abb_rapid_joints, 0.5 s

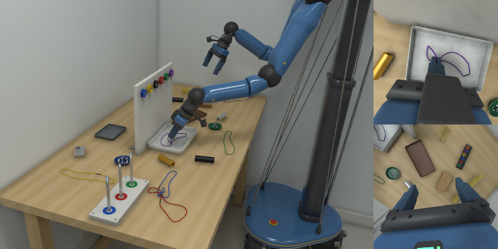R joints -20 8 115 0 -98 156, 517 -57 242, 39 14 -91, 66 -73 17, 94. L joints 25 19 63 17 -59 -37, 605 394 52, 46 -6 -88, -12 -99 1, 1. Torso joints 797. Base. Camera 272 1738 756, 18 -89 -42, -98 -22 4
T_ROB_R: MoveAbsJ [-19.9,7.5,114.9,0.2,-97.9,156.1], vmax, fine, tool0;
T_ROB_R: g_MoveTo 94.0;
T_ROB_L: MoveAbsJ [24.5,19.2,62.8,16.9,-59.1,-37.1], vmax, fine, tool0;
T_ROB_L: g_MoveTo 1.2;
Set_torso [797.4];
Set_base [0.0,0.0,0.0];

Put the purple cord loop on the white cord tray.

T_ROB_R: MoveAbsJ [-19.9,7.5,114.9,0.2,-98.0,156.1], vmax, fine, tool0;
T_ROB_L: MoveAbsJ [25.7,21.7,54.8,18.4,-53.9,-40.4], vmax, fine, tool0;
T_ROB_L: g_MoveTo 0.0;
